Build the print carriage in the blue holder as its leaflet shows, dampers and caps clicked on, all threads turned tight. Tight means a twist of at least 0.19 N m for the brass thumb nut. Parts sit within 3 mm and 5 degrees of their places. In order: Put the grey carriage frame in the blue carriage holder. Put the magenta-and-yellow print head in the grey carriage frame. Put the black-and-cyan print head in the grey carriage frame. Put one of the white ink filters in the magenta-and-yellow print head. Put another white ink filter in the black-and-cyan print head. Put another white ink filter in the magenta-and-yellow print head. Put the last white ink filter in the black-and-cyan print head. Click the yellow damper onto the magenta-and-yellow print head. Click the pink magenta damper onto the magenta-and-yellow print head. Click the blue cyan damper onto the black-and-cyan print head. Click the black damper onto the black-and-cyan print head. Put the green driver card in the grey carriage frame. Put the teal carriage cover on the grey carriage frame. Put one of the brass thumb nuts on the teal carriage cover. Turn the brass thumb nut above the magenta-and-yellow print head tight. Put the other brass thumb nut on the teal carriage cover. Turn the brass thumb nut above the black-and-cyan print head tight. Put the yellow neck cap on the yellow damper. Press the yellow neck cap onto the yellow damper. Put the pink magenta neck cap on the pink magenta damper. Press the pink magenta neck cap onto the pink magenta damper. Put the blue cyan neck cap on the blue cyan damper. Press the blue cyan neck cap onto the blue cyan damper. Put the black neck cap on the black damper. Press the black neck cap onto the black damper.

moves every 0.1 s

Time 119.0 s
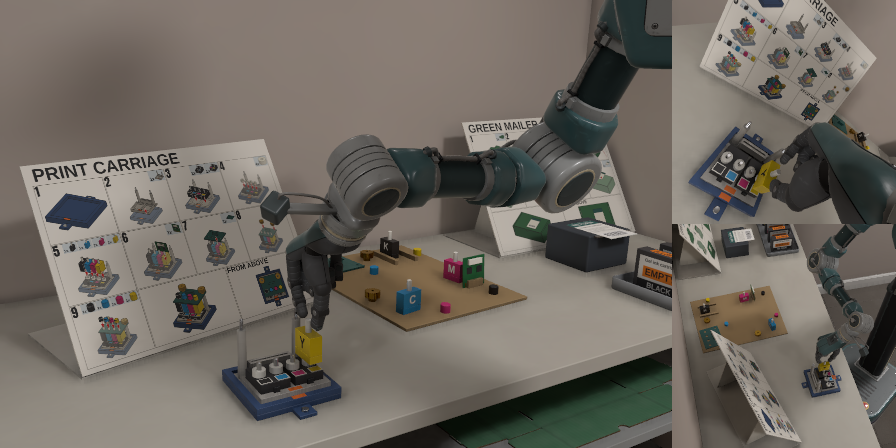C515 R493583456500600500452500588011t515529624i515567625m506543573r490539565l479538558e574540481

R516484524500499500500t500501500i500496500r500501501l500501501
R524490536500498500500m500501501
R529495544500498500500r500501501l500501501e537482537
R531499547500498500500e540476538
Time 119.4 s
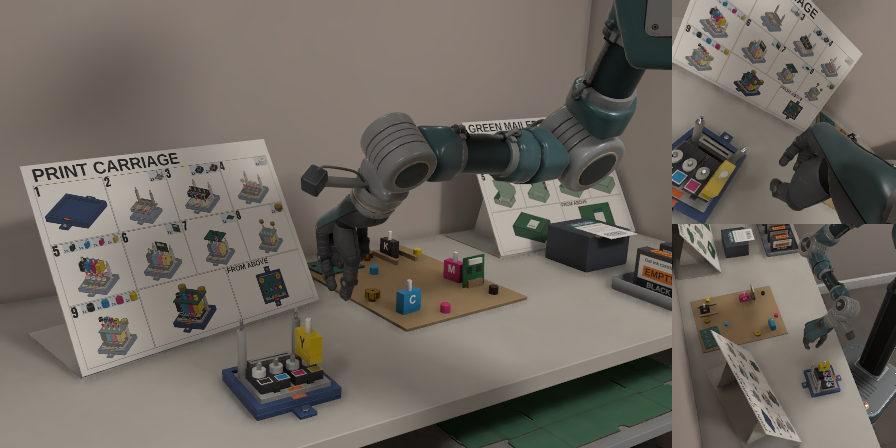C515 R504579473500600500450500587009t515530624i515564625m506544574r491540566l479539559e586535492

R530500547500498500500e542472535
R530501547500497500500e542469531
R530502547501497500500e541465529
R530502547501498500500e538462527
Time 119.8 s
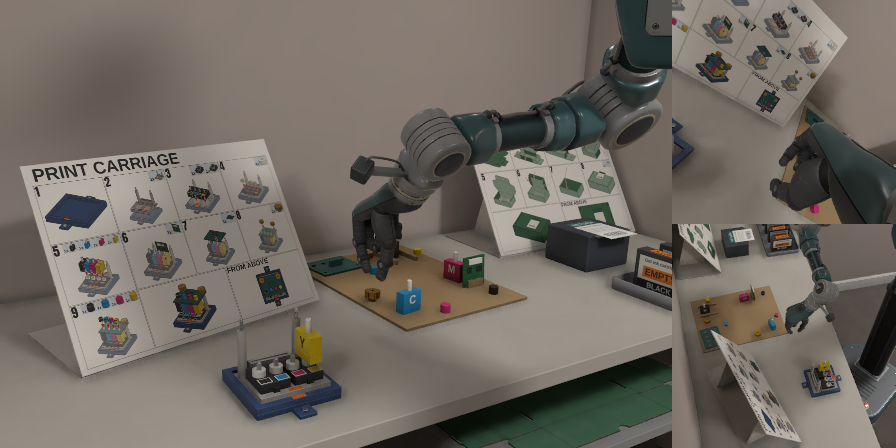C515 R517580493500600501447499585009t515530624i515564625m506544574r490540566l479539559e604522505

R530502547500498500500
R531503547500497500500
R531502547
R530502547500498500500
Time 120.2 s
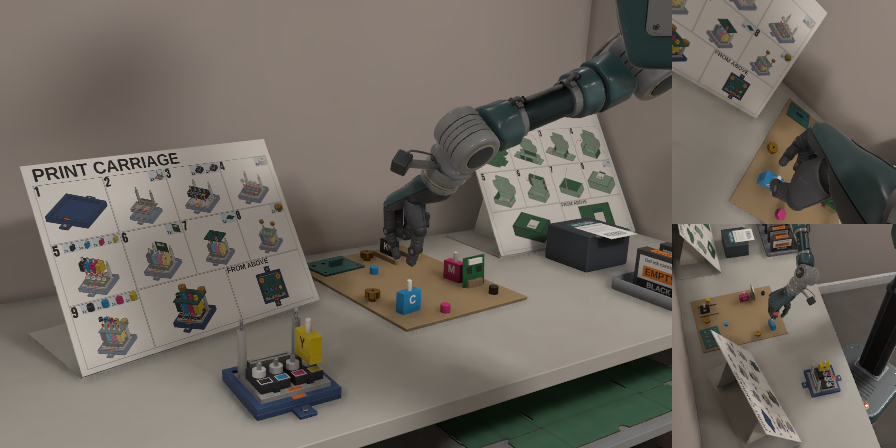C515 R531582513500600500444500583009t515530624i515564625m506544574r490540566l479539559e618505514

R530502547500497500500
R530502547
R531503547501498500500
R530503547501497500500
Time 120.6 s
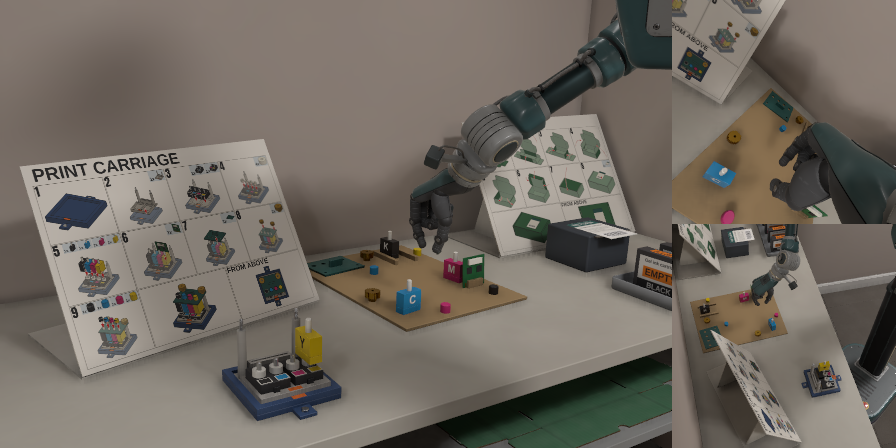C515 R544583534500600500441500581009t515530624i515564625m506544574r490540566l479539559e626488518

R530504547
R528506544500498500500
R525508539500498500500
R520510530
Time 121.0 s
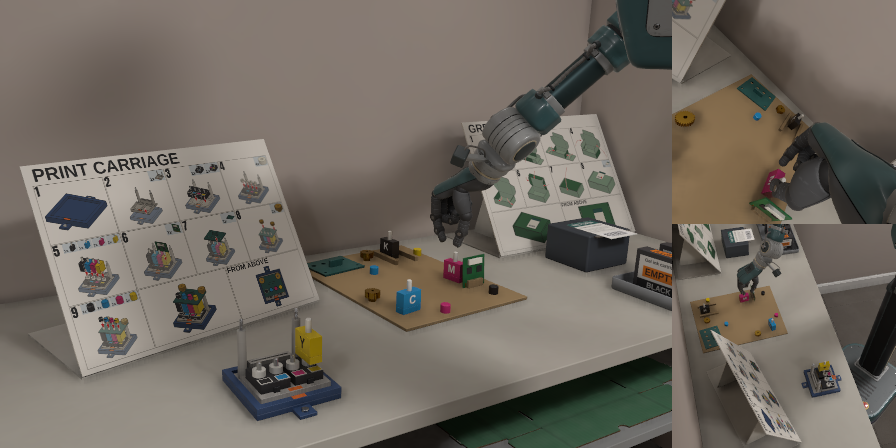C515 R555587552500600500438500579009t515530624i515564625m506544574r490540566l479539559e628479519

R515510521
R509510510
R503509503
R500506499
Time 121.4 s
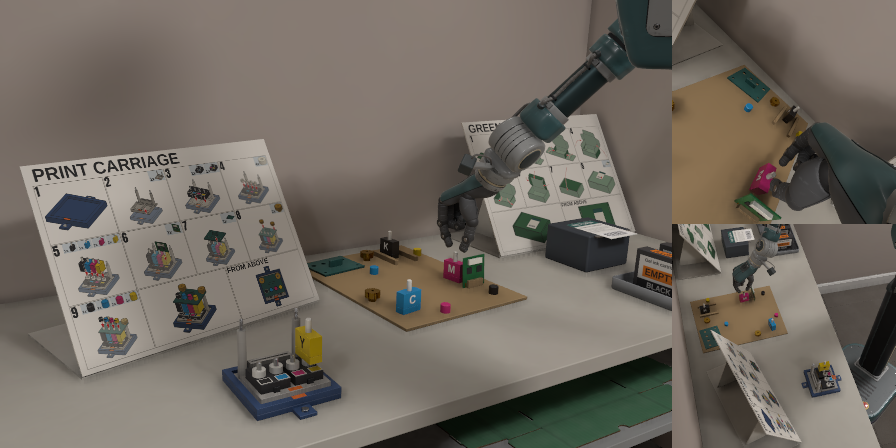C515 R558591556500600500438500579009t515530624i515564625m506544574r490540566l479539559e628481518

hold
hold
hold
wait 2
R502503498500500501500
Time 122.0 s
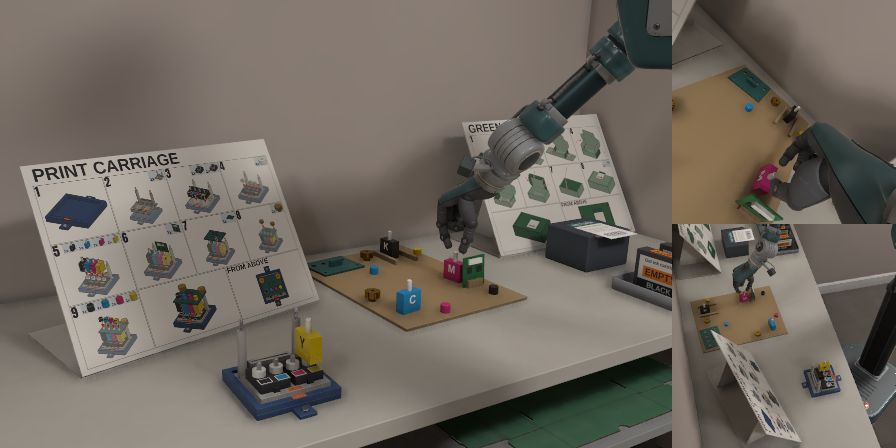C515 R558591556500600500438500579009t515530624i515564625m506544574r490540566l479539559e628482518

R502507498
R502509498
R500507498
R500505498
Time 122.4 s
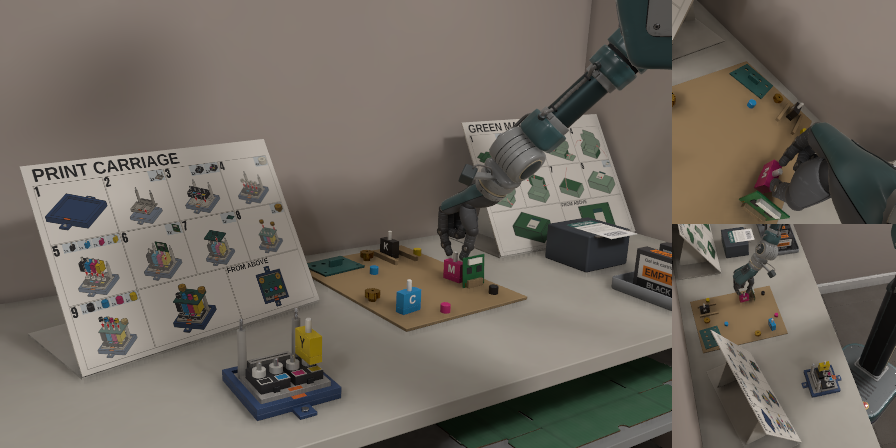C515 R559595556499600500438499579009t515530624i515564625m506544574r490540566l479539559e628485517

R500503499
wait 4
Rt500502500i500499500
Rt500504500i501496500
Rt500505500
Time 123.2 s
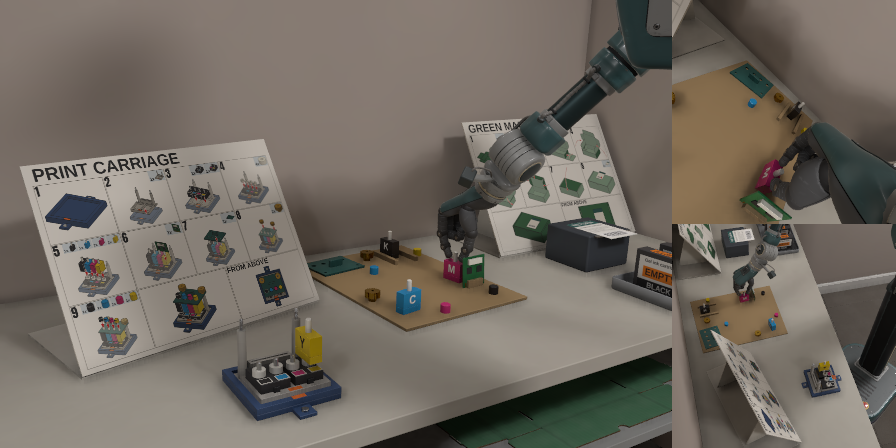C515 R559596556499600500438499579007t515531624i515563625m506544574r490540566l479539559e627486517

Rt499504500i500496500
Rt500504500i500496500
Rt500504500
Rt500504500i500496500
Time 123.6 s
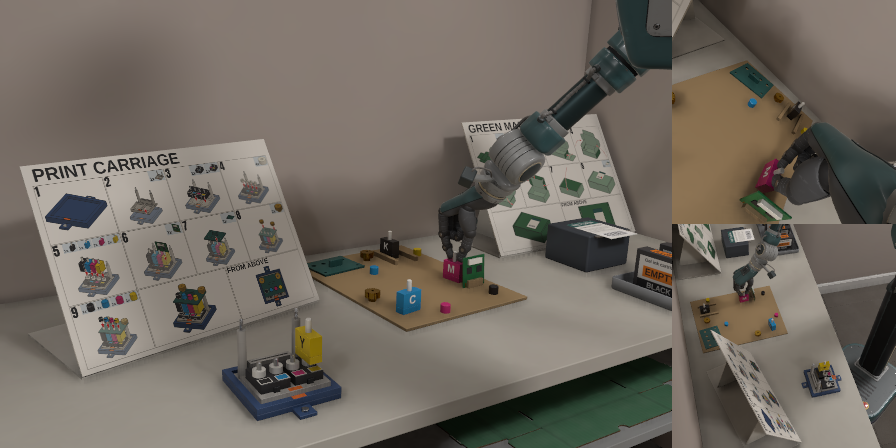C515 R559596556499600500438499579000t515536624i516558625m506544574r490540566l479539559e627486517

Rt500505500i501496500
Rt500502499i500498499
Rt501506498i501494498m500500498r500500498l500500499
Rt501510496i501491496m500500497r500500497l500500497
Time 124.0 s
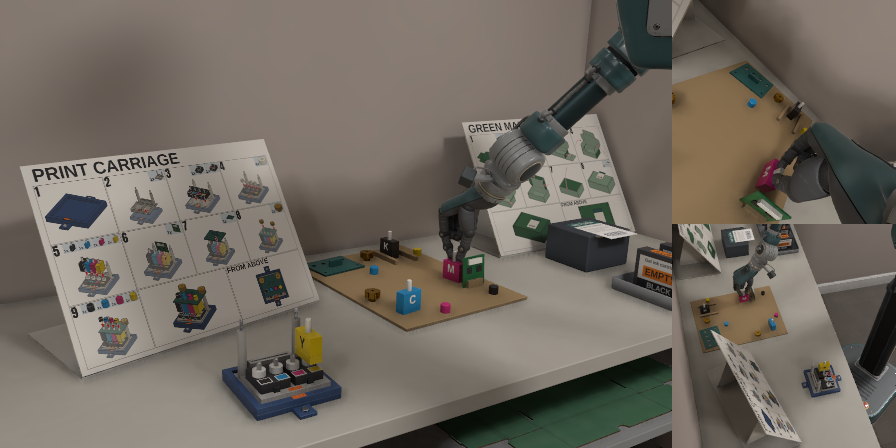C515 R559595556499600500438499579000t515537624i516557625m506544574r490541566l479539559e627486517

Rm500500497l501500497
Rt501510497i502490497m500500497r500500497
Rm500500497r499500497l501501498
Rt500508498i501492498m500500497l500500498
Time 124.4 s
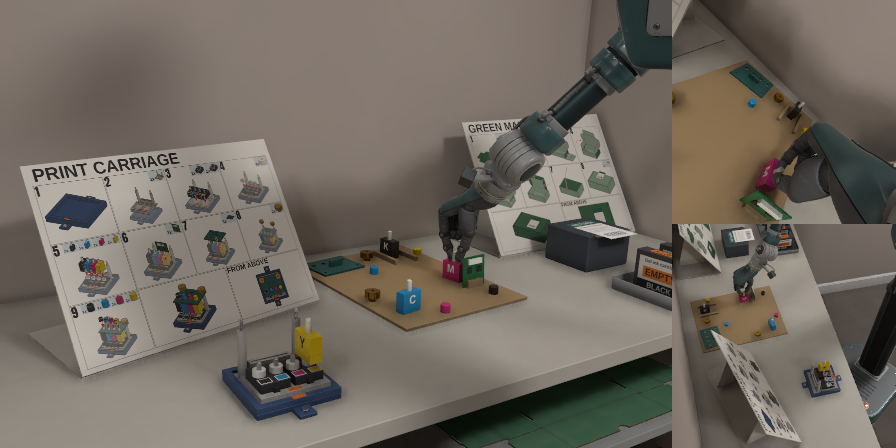C515 R559596556499600500438499579000t515538624i516556625m506544570r490540562l479539556e627486517

Rt501506498i501494498r500498499l500500498
Rm500500498r500498499
Rt501507498
Rr500499498
hold
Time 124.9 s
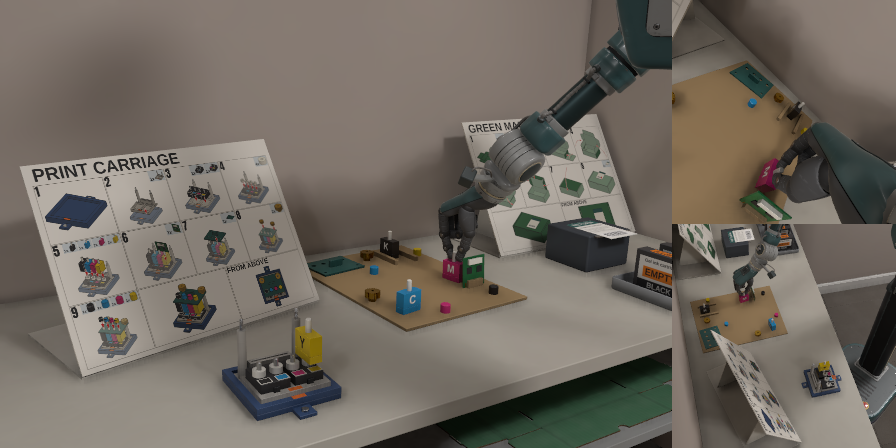C515 R559596556499600500438499579000t515538624i517556625m506544567r490538559l479539554e627486517

hold
hold
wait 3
R501493498
R500486498
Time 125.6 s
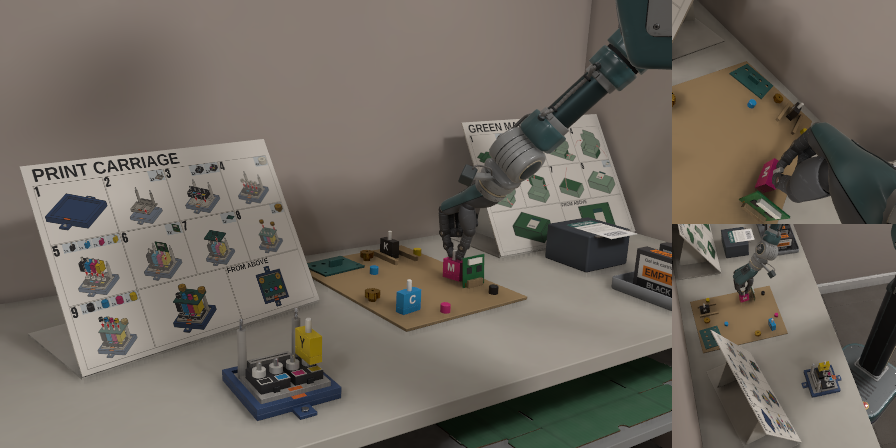C515 R559594556499600500438499579000t515538624i517556625m506544567r490538559l479539554e628485517

R498475495
R494467489
R488463479
R482464468500501500500
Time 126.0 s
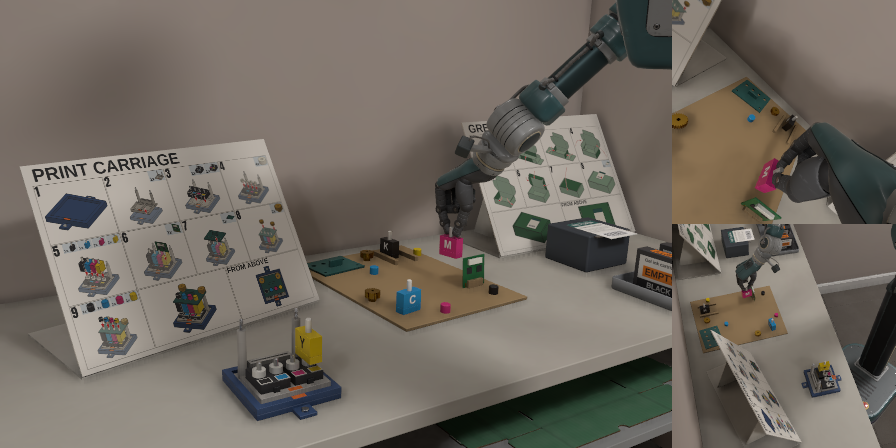C515 R555581550499600500438499579000t515538624i517556625m506544567r490538559l479539554e628474519

R477468461
R474474458500502500500
R473480456
R472484454499502500500
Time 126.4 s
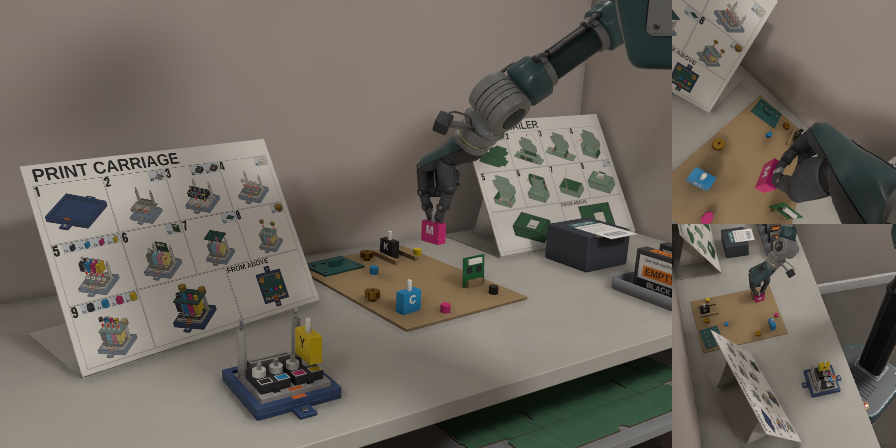C515 R543570533499600501440499580000t515538624i517556625m506544567r490538559l479539554e628474519

R471486454e492530499
R471487453500501500500e488536498
R471488453500502500500e483542496
R471490453
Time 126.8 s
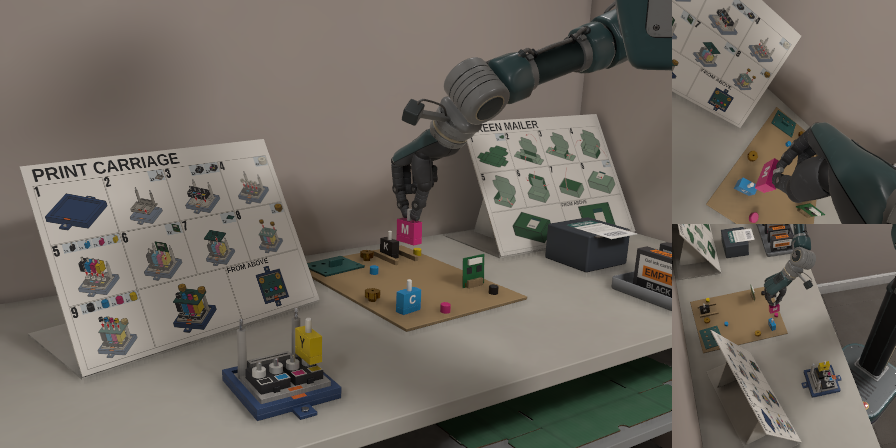C515 R530565514499600500443499582000t515538624i517556625m506544567r490538559l479539554e623489518

R471489454500502500500
R471489454
R471489453500502500500
R471489453e457540483
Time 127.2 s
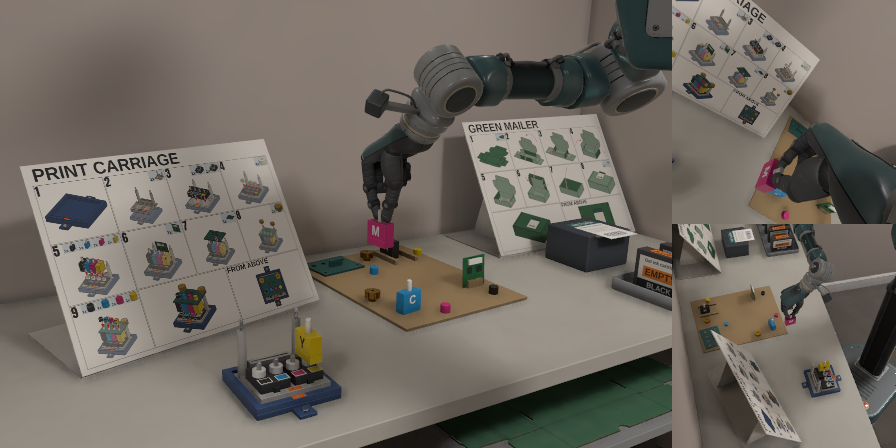C515 R517560495499600500445499583000t515538624i517556625m506544567r490538559l479539554e608511513

R471489453500502500500e453535481
R471489454
R471491453500502499500
R471494453
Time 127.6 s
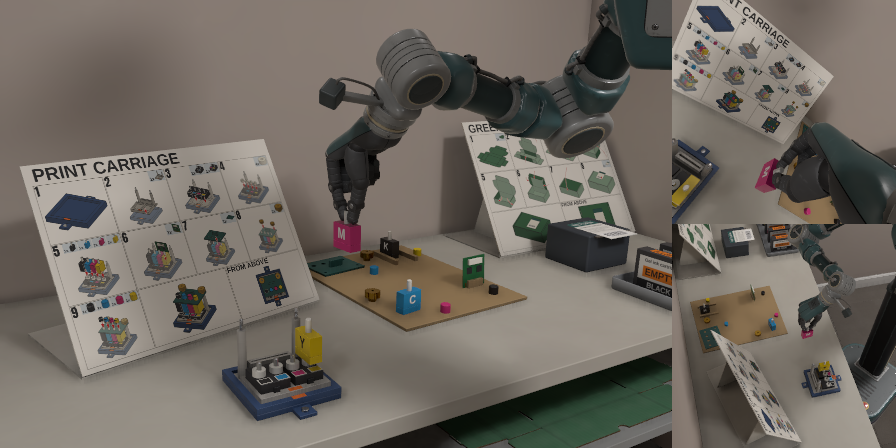C515 R504556476499600500447500585000t515538624i517556625m506544567r490538559l479539554e587525503

R471501453500502500500e454519469
R472508455e459515469
R475520459500502500500e469514469
R479531464
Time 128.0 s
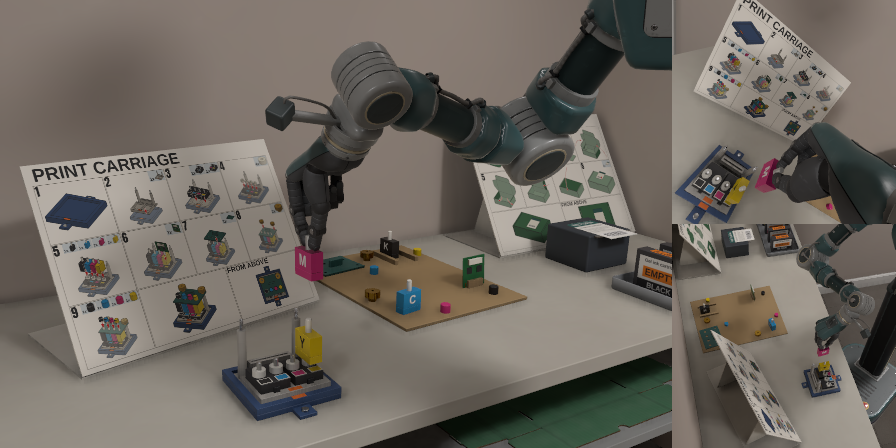C515 R492561458500600500449500586000t515538624i517556625m506544567r490538559l479539554e568533490

R485538474500501501500
R491539484500501501500
R496535492
R499528496
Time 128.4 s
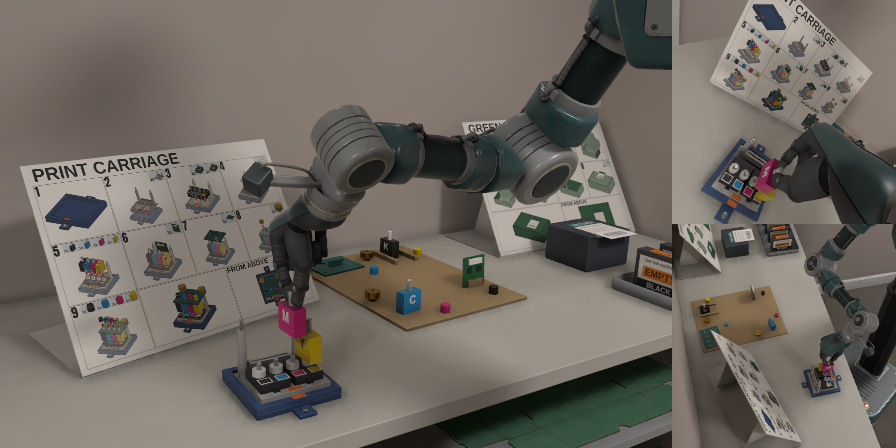C515 R488577452499600500450499587000t515538624i517556625m506544567r490538559l479539554e567537482

R500519498e502501499
R500511499
R500505499
hold
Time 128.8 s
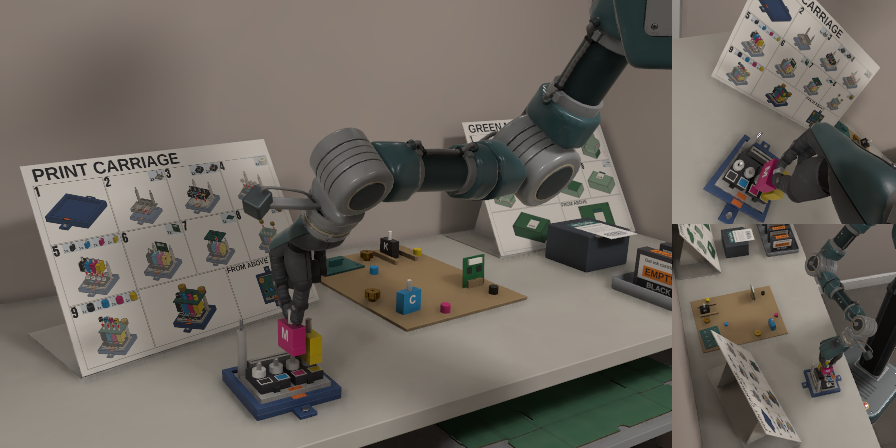C515 R488581452499600500450499587000t515538624i517556625m506544567r490538559l479539554e568538481

hold
R501499499
hold
R501501501500503500500
R501503501500504500500
R501503500500503499500
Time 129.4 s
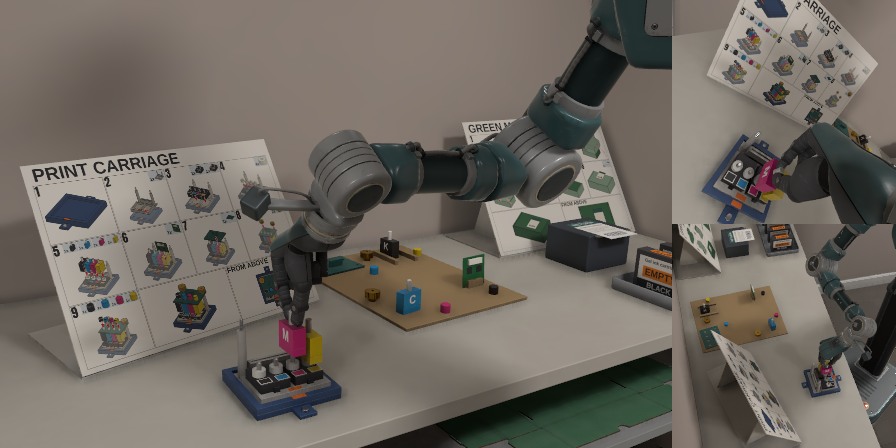C515 R488582453499600500453500588000t515538624i517556625m506544567r490538559l479539554e568538481

hold
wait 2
R500500499
R500501499500501501500
hold
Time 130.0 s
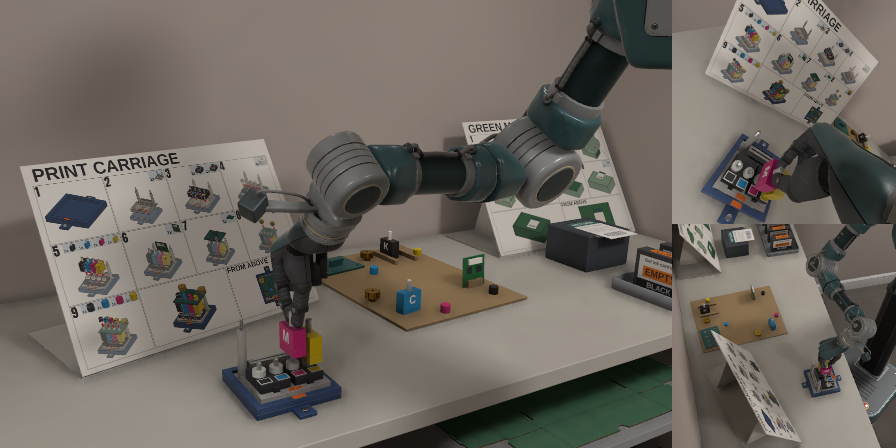C515 R488582453499600500454500589000t515538624i517556625m506544567r490538559l479539554e568538480

R501502498
R501503498
R501504499
R500504498
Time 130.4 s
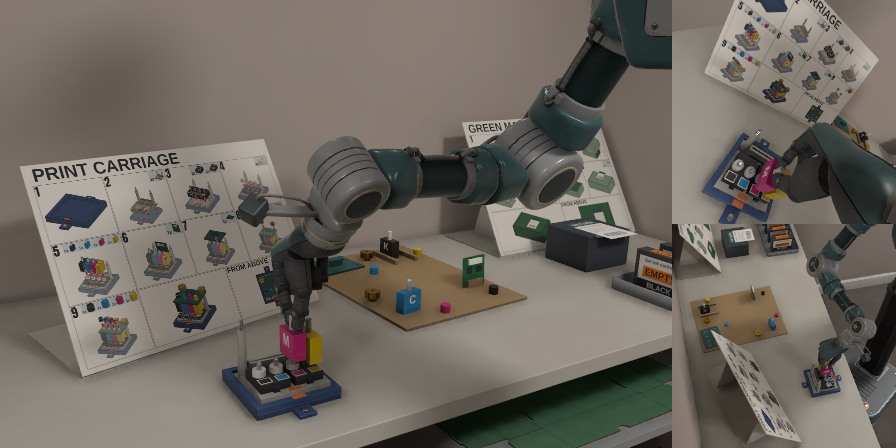C515 R488584453499600500454500589000t515538624i517556625m506544567r490538559l479539554e568539480

R500505498
hold
R501501499
hold
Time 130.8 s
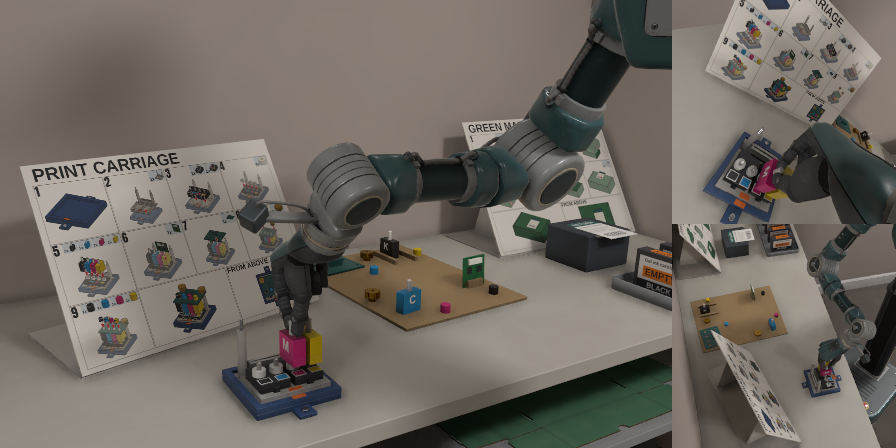C515 R488585453499600500454500589000t515538624i517556625m506544567r490538559l479539554e568539479

hold
R501503499500500501500
R501506499499500502500
R502510500498500502500
